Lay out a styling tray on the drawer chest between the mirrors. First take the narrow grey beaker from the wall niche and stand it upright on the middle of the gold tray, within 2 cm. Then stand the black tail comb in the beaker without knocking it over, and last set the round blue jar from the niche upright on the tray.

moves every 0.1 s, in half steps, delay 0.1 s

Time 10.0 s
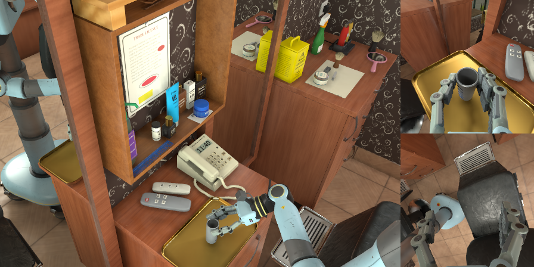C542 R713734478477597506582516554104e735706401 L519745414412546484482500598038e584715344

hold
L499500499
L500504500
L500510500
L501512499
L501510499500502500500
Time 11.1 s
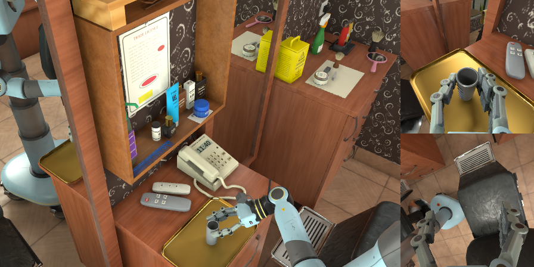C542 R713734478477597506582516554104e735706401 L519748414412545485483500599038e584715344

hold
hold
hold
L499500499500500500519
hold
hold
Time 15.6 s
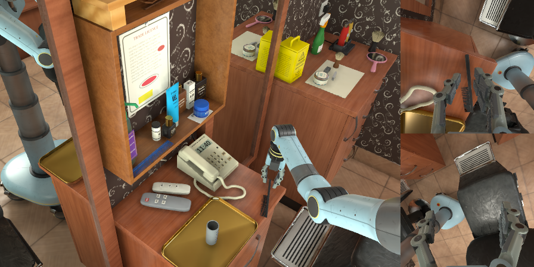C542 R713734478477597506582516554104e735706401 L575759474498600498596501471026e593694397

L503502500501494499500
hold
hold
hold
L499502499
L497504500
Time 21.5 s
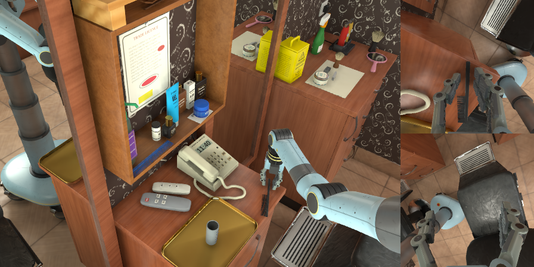C542 R713734478477597506582516554104e735706401 L575764475499600500598501481026e592692398

L500510500
L500500500500500500500
hold
hold
L500500497
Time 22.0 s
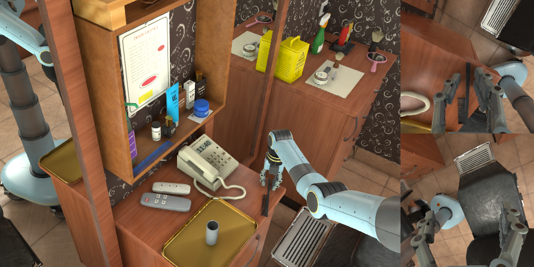C542 R713734478477597506582516554104e735706400 L575765475499600500598501481026e592692399

hold
hold
L500502500500502500500
L501504499500502500490
L501504499500500500490
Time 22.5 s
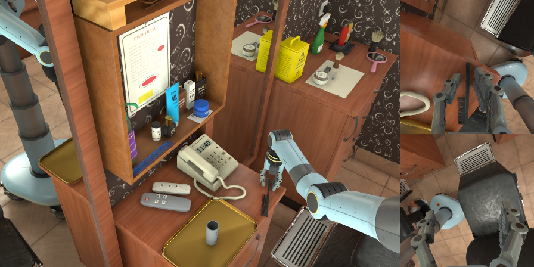C542 R713734478477597506582516554104e735706401 L575765475499600501598501480026e592692398

L500504500500500500490
L500504500500500500491
hold
hold
hold
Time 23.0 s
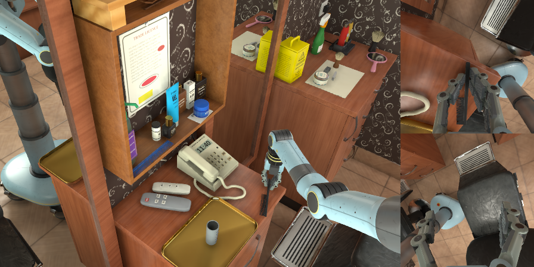C542 R713734478477597506582516554104e735706401 L575765475499600501598501480008e593692399

L499504499500500500497
L499502499
L499494499
L499482499
L500464500
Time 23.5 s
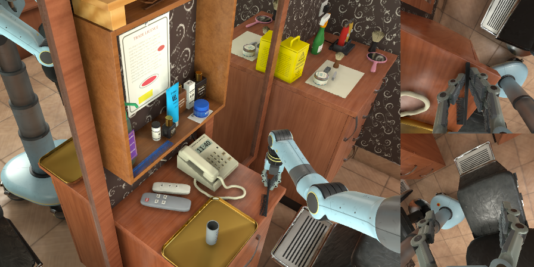C542 R713734478477597506582517554104e735706401 L575764475499600500598501480008e592692398

L501452499
L501464499
hold
hold
hold
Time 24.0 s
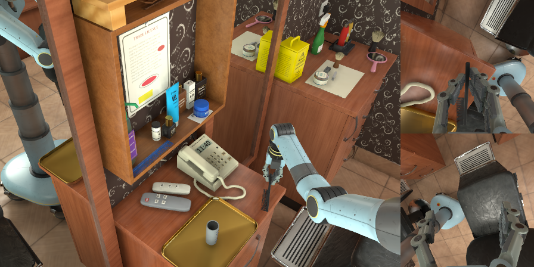C542 R713734478477597506582516554104e735706401 L575757475499600501598501480008e592694397

hold
L493488513510502501500
L485476530520502503500
L472456548537504505500
L464438563550506506500
L456416566562510511500
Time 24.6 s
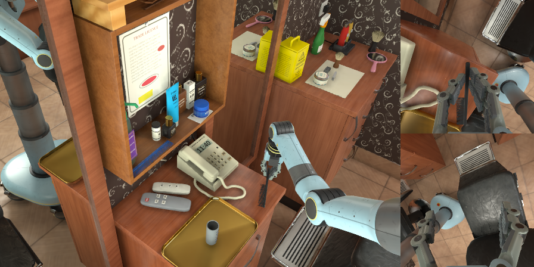C542 R713734478477597506582517554104e735706401 L572753481498599514598505479008e591695395

L453398560572512515500
L455394532578518520500
L462398496578522523500
L480428446571526525500
L499460407561528523500
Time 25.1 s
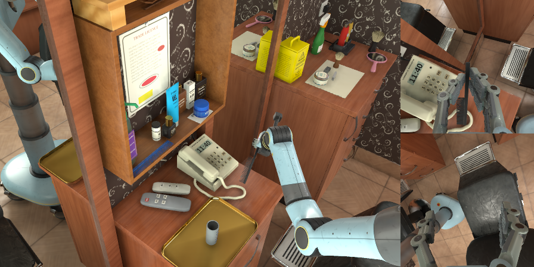C542 R713734478477597505582517554104e735706401 L562729491491573568592532477008e582706376

L516498384547528518500
L523514380538524512500
L528522385533522507500
L528516396533520501500
L513498423535512495500
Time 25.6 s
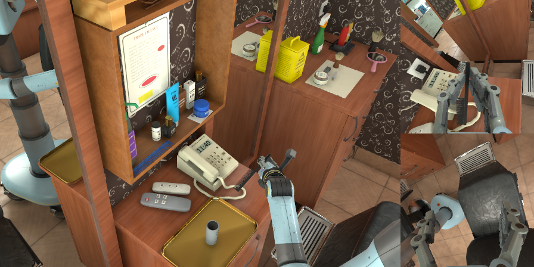C542 R713734478477597506582517554104e735706401 L564726468500542591581553476008e570709333

L491478449538502492500
L457450472545486491500
L428426482551468491500
L418426478547458492500
L419444468534454494500
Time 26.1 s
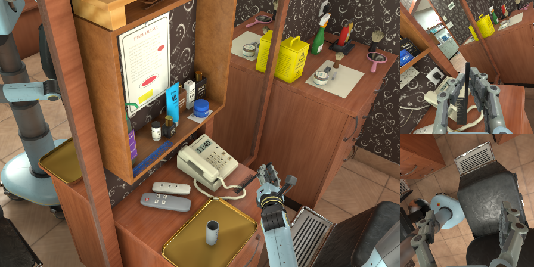C542 R713734478477597506582517554104e735706401 L560718453499505600584554498008e565704317

L422456457525452491500
L419458437522444488500
L416456415524434484500
L418458398524428479500
L425462396527424473500
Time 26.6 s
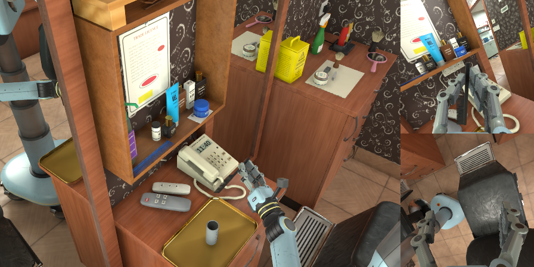C542 R713734478477597506582517554104e735706401 L540705440456483588578541547008e566702311

L434474405526422467500
L445486419524426464500
L464498440521436464500
L478506459515448467500
L491508475511464474500
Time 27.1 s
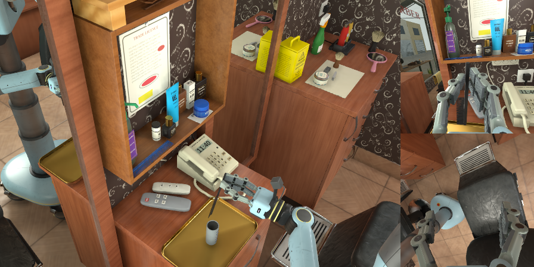C542 R713734478477597506582516554104e735706401 L526700420413487548547513587008e574707314

L497506486507476482500
hold
L500502497
hold
hold
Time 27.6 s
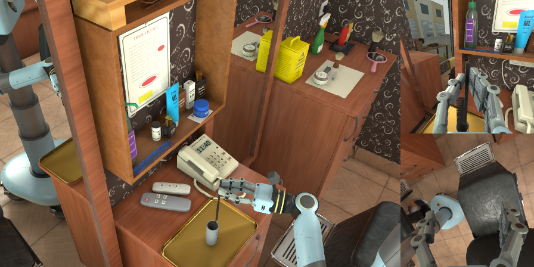C542 R713734478477597506582516554104e735706401 L524701415404500526526500596008e579711321

L500500500
L494510503
L489522506
L486528506
L490528504
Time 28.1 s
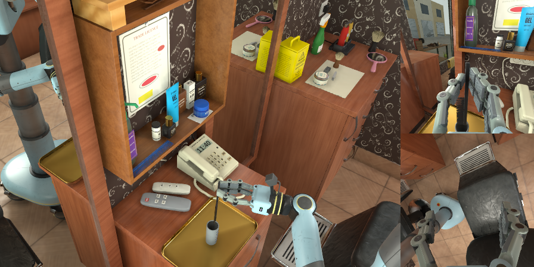C542 R713734478477597506582516554104e735706401 L522703416404500526526500596008e579711321

L496528501
L500530500
L501534499
L501538499
L501550499
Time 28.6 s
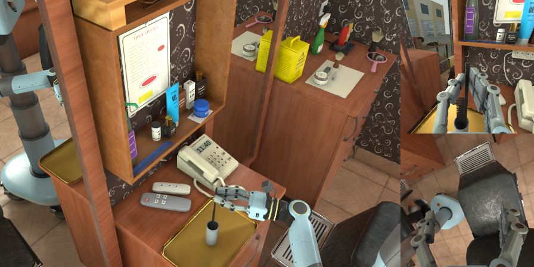C542 R713734478477597506582516554104e735706401 L521712417404500526526500596008e581712322

L501560499
L501558499
L501548499
L500536500
L500526500500500500528
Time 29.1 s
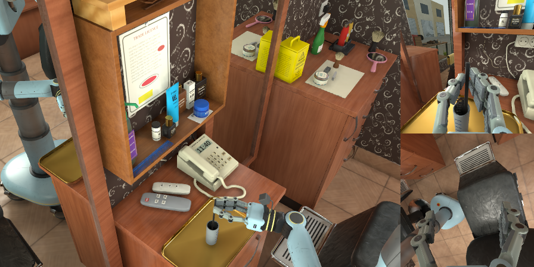C542 R713734478477597506582516554104e735706401 L521725417403500526526500597008e586714322

L500514500
hold
hold
hold
hold
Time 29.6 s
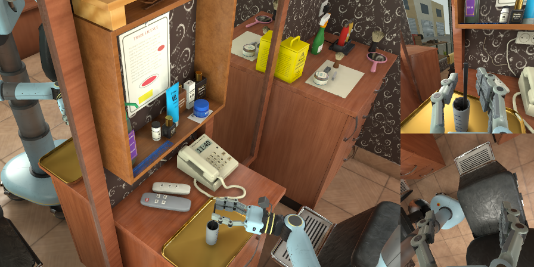C542 R713734478477597506582516554104e735706401 L521728417404500526526500596036e587715323

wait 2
L513486496
L524472493501498499536
L539450491503496500500
L542432497504490499500
L531420522508484494500
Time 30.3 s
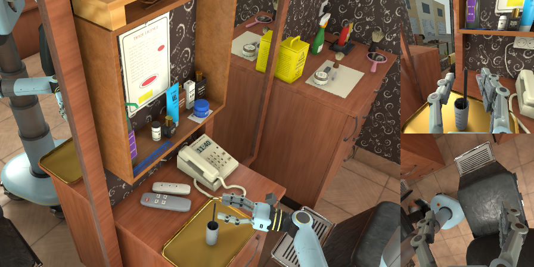C542 R713734478477597506582516554104e735706401 L527721415403500525525499597055e590715322

L513416555511482491500
L495432591508492489500
L486452612504504484500
L479466619501512484500
L480468620498516484500
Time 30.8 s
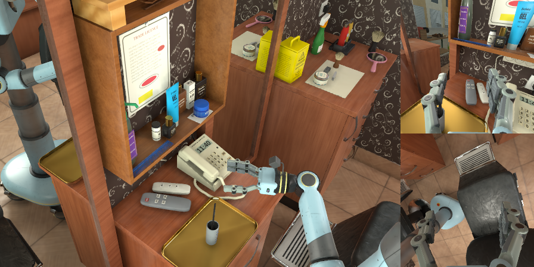C542 R713734478477597506582516554104e735706401 L528705434402509518518491598072e594717343

L484468622496516482500
L490464622493516479500
L496466622490518476500
L499470622488522475500
L493470622487524476500
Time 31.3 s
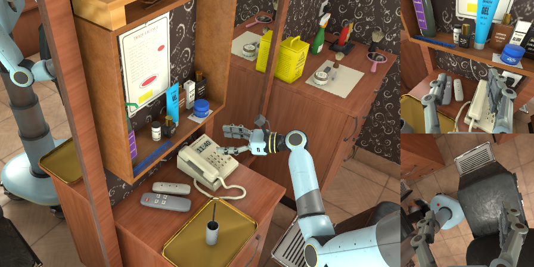C542 R713734478477597506582516554104e735706400 L525696464408527529529493596072e589710370

L486470620487526479500
L474470609487526482500
L469474592487524485500
L470480565489518486500
L476486541490512490500
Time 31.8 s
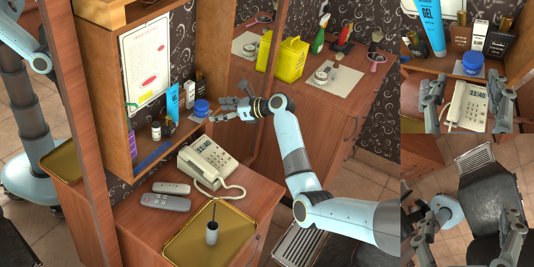C542 R713734478477597506582516554104e735706400 L520689491421544541546499589072e583694393

L487494519
hold
hold
hold
hold
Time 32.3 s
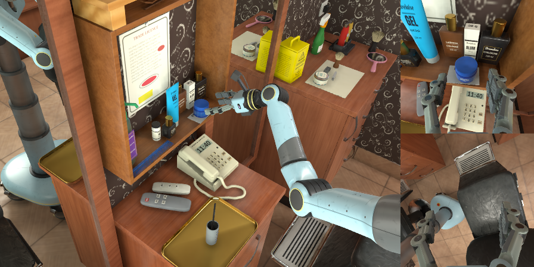C542 R713734478477597506582516554104e735706401 L517688495424548543549500587072e580688398

hold
L487506504
L476512510
L465516516
L463518517
L465516516
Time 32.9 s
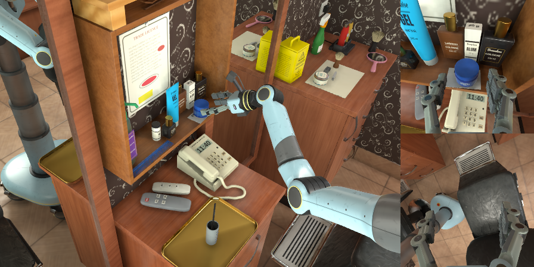C542 R713734478477597506582516554104e735706401 L513690497424548543549500587072e578686399

L472514512
L483506506
hold
hold
L501498499500500500476
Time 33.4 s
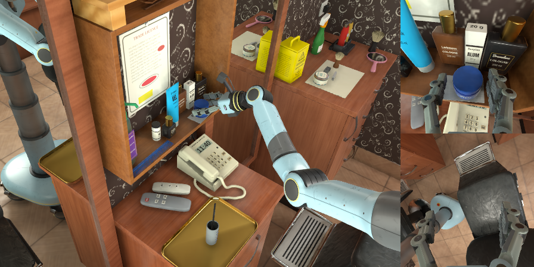C542 R713734478477597506582516554104e735706400 L507693499424548543549500587072e576682401

hold
hold
hold
L501498499
L506488497
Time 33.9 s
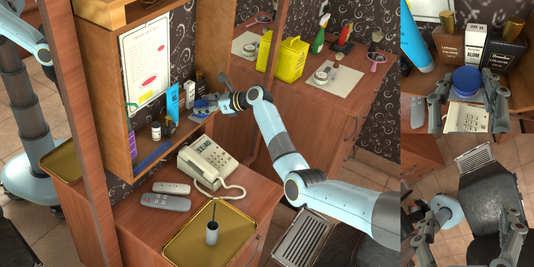C542 R713734478477597506582516554104e735706401 L507693499424548543549500587052e576682401

L508474494500500500496
L511466494
L510468493
L507480496
hold
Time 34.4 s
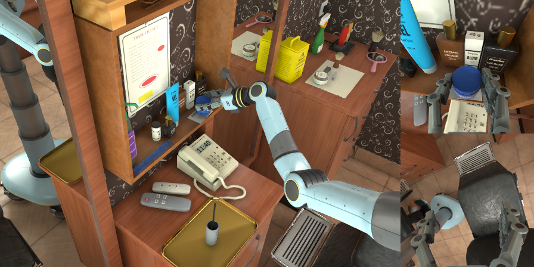C542 R713734478477597506582516554104e735706401 L509688498424549543549500587052e576682401

hold
hold
hold
L514494486500498500500
L529492470500494500500
L550496443500490500500
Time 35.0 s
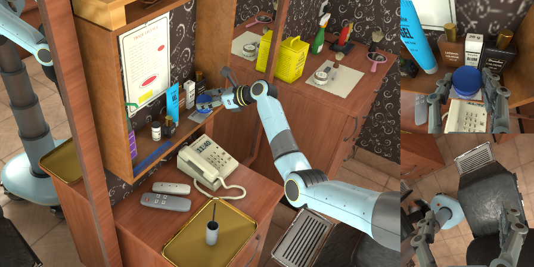C542 R713734478477597506582516554104e735706401 L510687498423549542548500588052e577683400

L561506420500486500500
L561530403500484500500
L554554396500484500500
L541574395500486500500
L533582395499490501500
